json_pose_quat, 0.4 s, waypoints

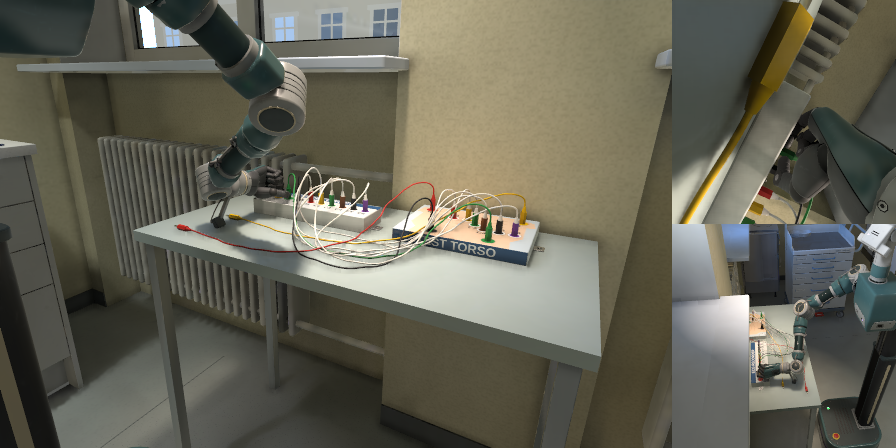R 598 -38 54, 63 -74 -24, 76 65 -1, 4, tips 16 33 106, 19 61 109, 7 45 63, -10 43 56, -22 42 51. Base. Camera -282 -678 338, 82 47 -32, 50 -87 1
{"arm": {"position": [0.598, -0.038, 0.054], "rotation": [0.559, 0.325, 0.717, -0.260], "gripper": 0.004, "thumb": [0.016, 0.033, 0.106], "index": [0.019, 0.061, 0.109], "middle": [0.007, 0.045, 0.063], "ring": [-0.010, 0.043, 0.056], "little": [-0.022, 0.042, 0.051]}, "base": [0.000, 0.000, 0.000]}

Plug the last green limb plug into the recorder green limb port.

{"arm": {"position": [0.590, -0.026, 0.064], "rotation": [0.560, 0.328, 0.716, -0.257], "gripper": 0.011, "thumb": [0.018, 0.029, 0.107], "index": [0.018, 0.065, 0.107], "middle": [0.007, 0.043, 0.071], "ring": [-0.010, 0.041, 0.064], "little": [-0.021, 0.040, 0.056]}, "base": [0.000, -0.001, 0.000]}
